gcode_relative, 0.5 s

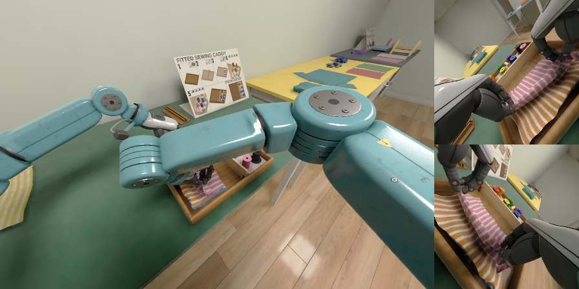R 474 53 831, 2 -3 -100, 75 -66 3, 0, tips 18 46 122, 21 60 126, 4 58 125. L 609 157 853, 3 -4 -100, -48 87 -5, 0, tips 17 -42 123, 22 -54 124, 5 -46 117. Base. Head 0 42. Camera 230 0 1198, 74 0 -67, 0 -100 0

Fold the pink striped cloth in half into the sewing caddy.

T1 G91 G1 X0.3 Y-0.1 Z6.1
